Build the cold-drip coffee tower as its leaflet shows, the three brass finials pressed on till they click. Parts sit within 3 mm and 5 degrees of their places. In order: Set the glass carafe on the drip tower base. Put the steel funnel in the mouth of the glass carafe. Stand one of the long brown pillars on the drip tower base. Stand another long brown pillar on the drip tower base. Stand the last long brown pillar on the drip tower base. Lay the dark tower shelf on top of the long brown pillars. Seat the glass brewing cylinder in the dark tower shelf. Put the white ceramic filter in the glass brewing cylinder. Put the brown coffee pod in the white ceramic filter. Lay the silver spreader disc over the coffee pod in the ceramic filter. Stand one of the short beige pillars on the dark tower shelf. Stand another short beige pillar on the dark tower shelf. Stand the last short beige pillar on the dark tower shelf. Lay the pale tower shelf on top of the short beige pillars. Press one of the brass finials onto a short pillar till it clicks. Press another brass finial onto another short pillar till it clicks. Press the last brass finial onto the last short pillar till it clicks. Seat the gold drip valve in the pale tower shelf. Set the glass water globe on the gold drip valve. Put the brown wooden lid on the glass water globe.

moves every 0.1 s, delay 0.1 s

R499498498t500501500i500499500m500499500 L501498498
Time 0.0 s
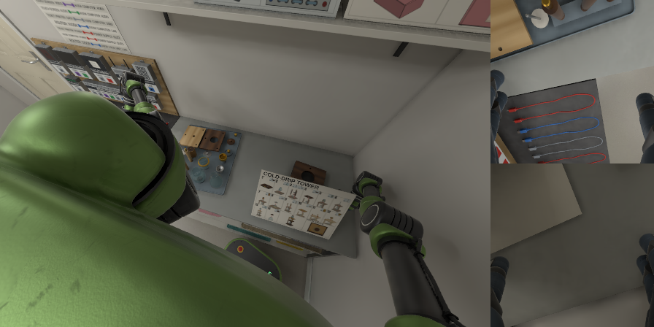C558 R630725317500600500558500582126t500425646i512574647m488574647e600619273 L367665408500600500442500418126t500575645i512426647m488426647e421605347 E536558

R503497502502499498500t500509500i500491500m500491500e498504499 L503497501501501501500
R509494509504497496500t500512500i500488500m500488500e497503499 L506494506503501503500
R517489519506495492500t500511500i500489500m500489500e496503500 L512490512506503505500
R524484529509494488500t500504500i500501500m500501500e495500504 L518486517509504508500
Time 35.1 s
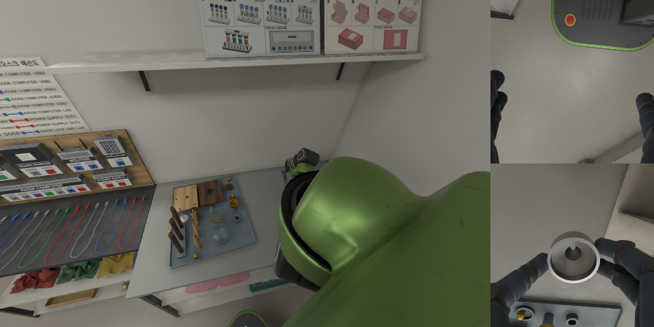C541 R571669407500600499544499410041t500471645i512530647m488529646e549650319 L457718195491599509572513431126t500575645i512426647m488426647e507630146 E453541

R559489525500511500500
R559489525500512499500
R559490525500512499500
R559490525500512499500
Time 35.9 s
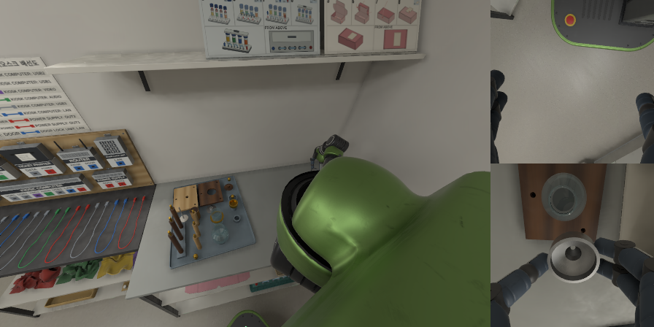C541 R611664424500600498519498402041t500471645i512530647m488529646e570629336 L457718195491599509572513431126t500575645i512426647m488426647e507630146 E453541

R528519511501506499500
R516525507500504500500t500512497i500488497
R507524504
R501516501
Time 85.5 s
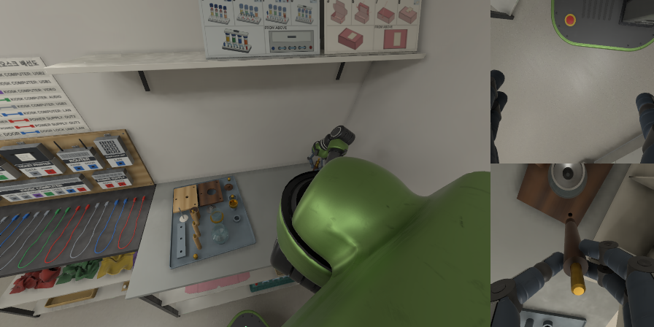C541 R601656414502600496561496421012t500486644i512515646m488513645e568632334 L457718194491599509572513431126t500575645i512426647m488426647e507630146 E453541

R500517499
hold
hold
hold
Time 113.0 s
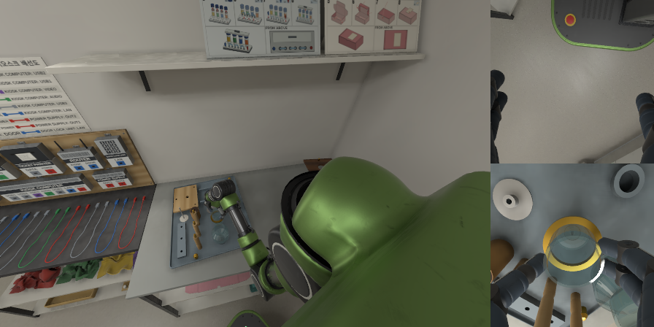C541 R467684368500600500589500454047t500468645i512533647m488532646e523661291 L457718195491599509572513431126t500575645i512426647m488426647e507630146 E453541

R512457504500502500500
R524458509500503500500
R535465513500504500500
R546473518499506500500
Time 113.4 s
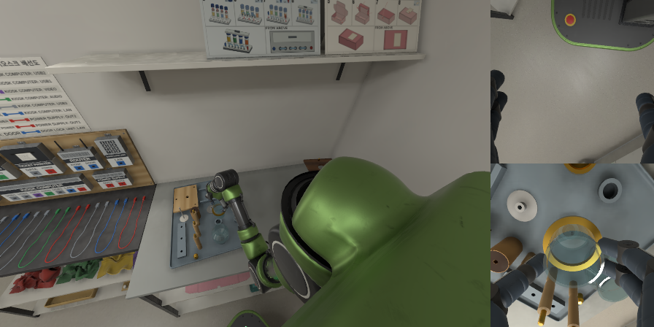C541 R474671371500600500587500451047t500468645i512533647m488532646e522660296 L457719195491599509572513431126t500575645i512426647m488426647e507630146 E453541

R553476520500506499500
R556477522500506499500
R558478522500506499500
R558478522500507499500
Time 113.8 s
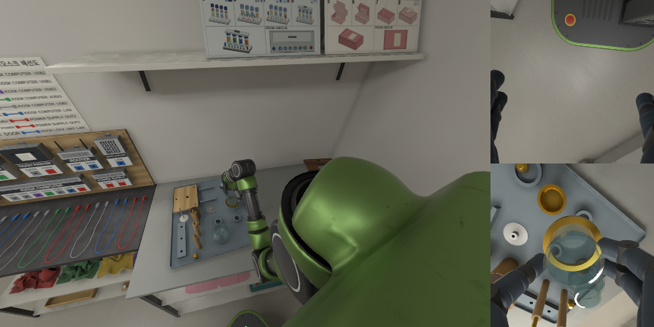C541 R493662378500600500583500444047t500468645i512533647m488532646e525658302 L457718195491599509572513431126t500575645i512426647m488426647e507630146 E453541

R558478522500507499500
R557478522500507499500
R557478522501506500500
R557478521503506500500
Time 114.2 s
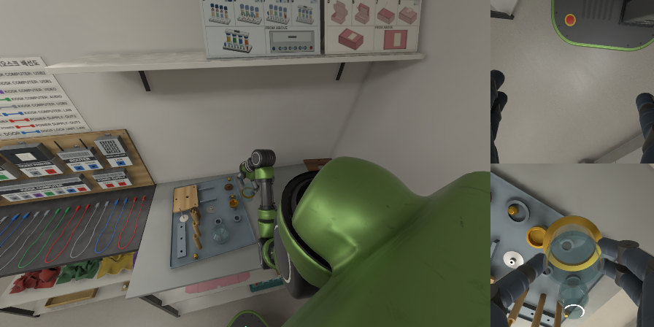C541 R513655386500600500578500438047t500468645i512533647m488532646e530656310 L457718195491599509572513431126t500575645i512426647m488426647e507630146 E453541

R558478521506507500500
R557478521507507499500
R557478521507507499500
R557478521507506498500
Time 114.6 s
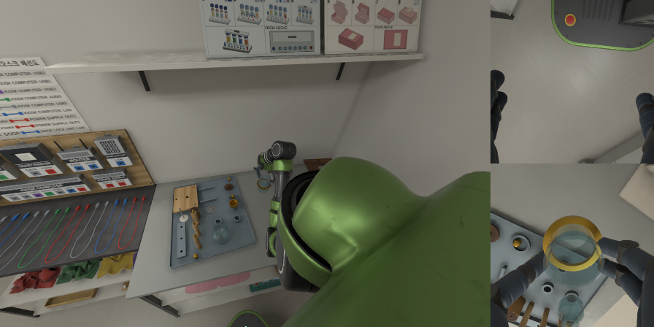C541 R533648394500600507573505432047t500468645i512533647m488532646e538653316 L457718195491599509572513431126t500575645i512426647m488426647e507630146 E453541

R557478521506506498500
R557478521505507498500
R557477521504507498500
R557478521502507498500
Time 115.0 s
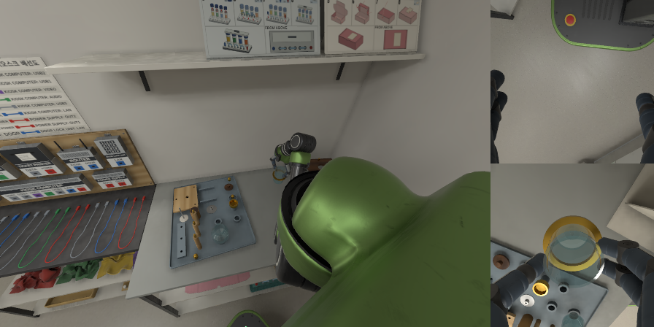C541 R554640402503599513567508426047t500468645i512533647m488532646e547648323 L457718195491599509572513431126t500575645i512426647m488426647e507630146 E453541

R556477521501506498500
R556477521500507499500
R556477521499507499500
R557478522497507500500
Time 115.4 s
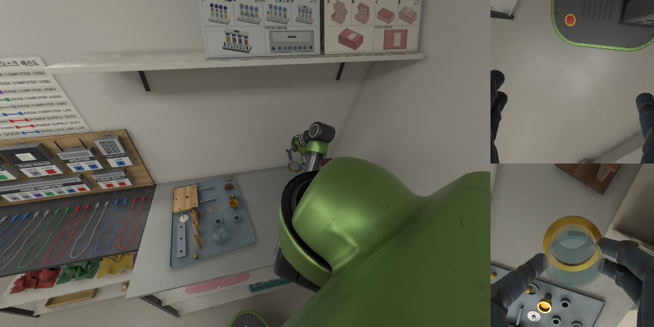C541 R574633409505599513561507421047t500468645i512533647m488532646e557639332 L457718195491599509572513431126t500575645i512426647m488426647e507630146 E453541

R557477522496506501500
R557477522493506502500
R557477522491506503500
R555479521492507503500
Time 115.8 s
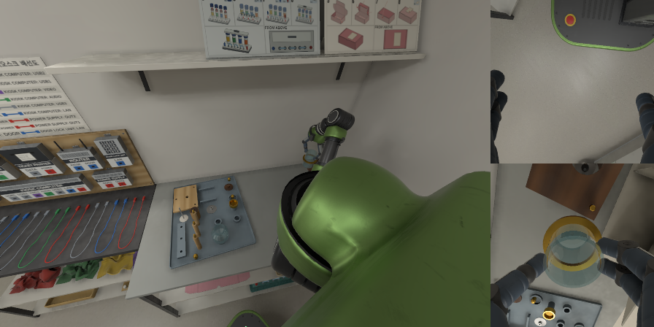C541 R594626417503600504555502417047t500468645i512533647m488532646e569624341 L457718195491599509572513431126t500575645i512426647m488426647e507630146 E453541

R552482520494506502500
R549492518497506500500
R544503517500505499500
R534520513501504499500
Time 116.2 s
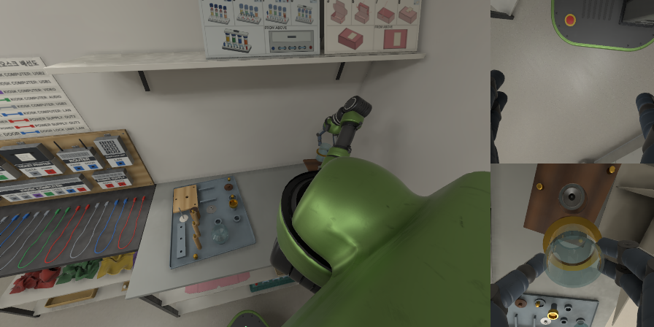C541 R612622424501600498549498413047t500468645i512533647m488532646e579608347 L457718194491599509572513431126t500575645i512426647m488426647e507630146 E453541

R523532509501503499500
R512535505
R504529502
R500517500
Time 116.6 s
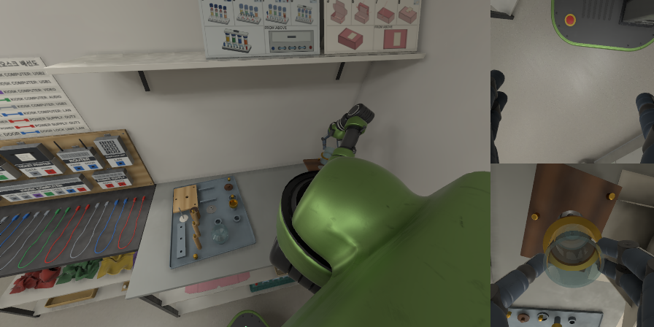C541 R619633427501600498546498411047t500468645i512533646m488532646e580608346 L457718195491599509572513431126t500575645i512426647m488426647e507630146 E453541

hold
hold
hold
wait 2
R498499499
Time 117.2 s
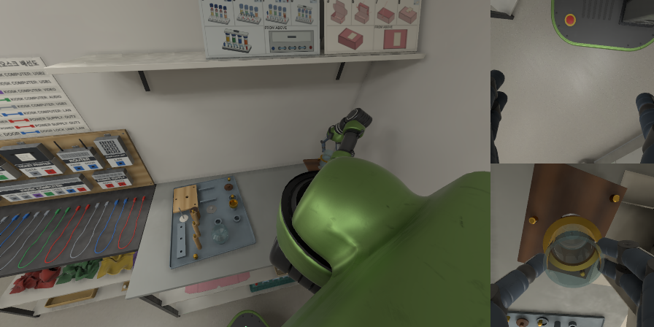C541 R619636427501600498546498411047t500468645i512533647m488532646e580609345 L457718195491599509572513431126t500575645i512426647m488426647e507630146 E453541

R498498499
hold
R498498499
hold
hold
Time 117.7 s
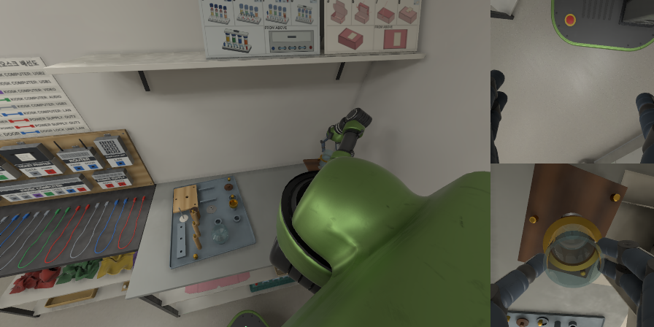C541 R618635427501600498546498411047t500468645i512533647m488532646e580609345 L457718194491599509572513431126t500575645i512426647m488426647e507630146 E453541

hold
R500499499
R500501499500500501500
R500502499
R499503498
R499503499
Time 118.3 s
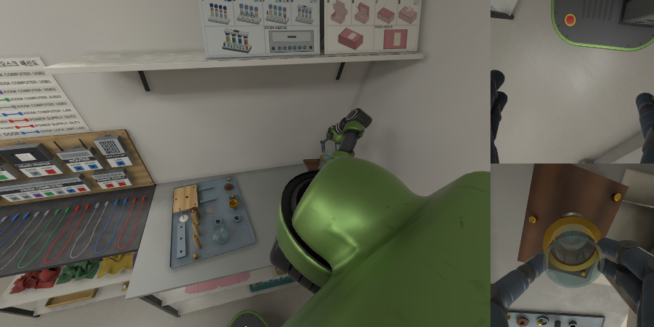C541 R619636427500600498546498411047t500468645i512533646m488532646e580609345 L457718194491599509572513431126t500575645i512426647m488426647e507630146 E453541

R499503499
R499503499
R499503499
R499503499
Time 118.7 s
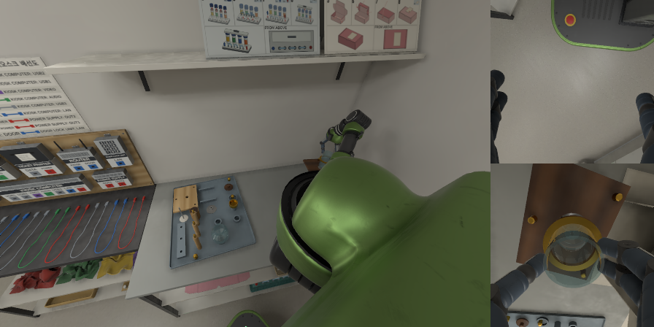C541 R618638426500600498546498411047t500468645i512533647m488532646e580610345 L457718194491599509572513431126t500575645i512426647m488426647e507630146 E453541

R499504499
R499505499
R499506499
R499506499
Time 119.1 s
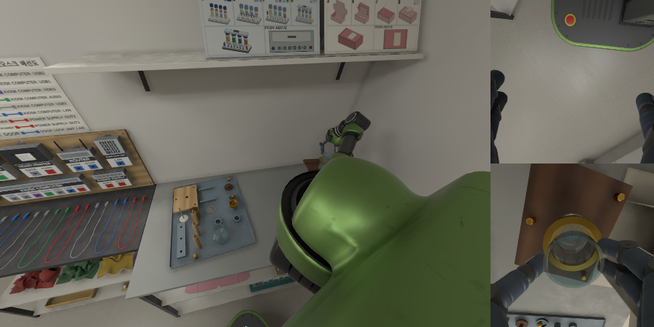C541 R618640426500600498546498411047t500468645i512533646m488532646e579611344 L457718194491599509572513431126t500575645i512426647m488426647e507630146 E453541

R499506499
R499505499
R499505499
R499505499
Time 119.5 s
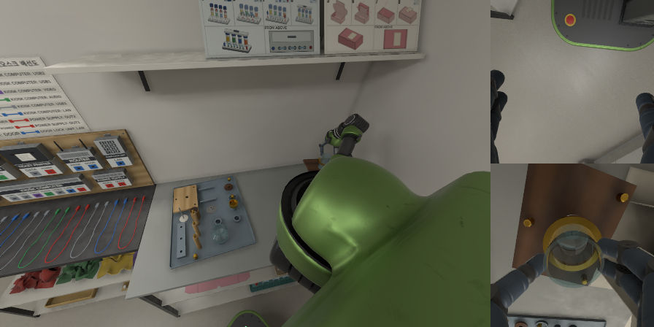C541 R618642427500600498546498411047t500468645i512533646m488532646e579612344 L457718194491599509572513431126t500575645i512426647m488426647e507630146 E453541

R499506499
R500506499
R500506499
R499505499
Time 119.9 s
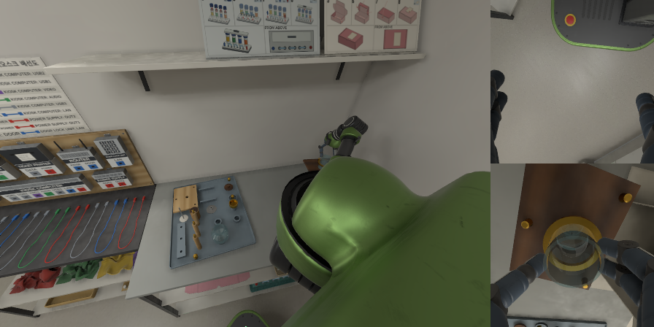C541 R618645427500600498546498411047t500468645i512533646m488532646e579613343 L457718194491599509572513431126t500575645i512426647m488426647e507630146 E453541

R499505499
R499505499
R499506499
R499506499
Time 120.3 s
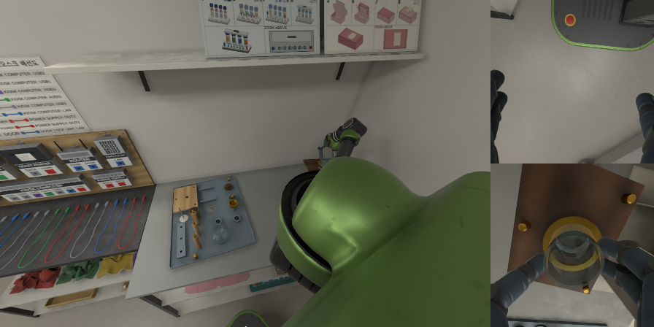C541 R618647427500600498546498411047t500468645i512533646m488532646e579613343 L457718194491599509572513431126t500575645i512426647m488426647e507630146 E453541

R499506499
R499505499
R499505499
R499505499
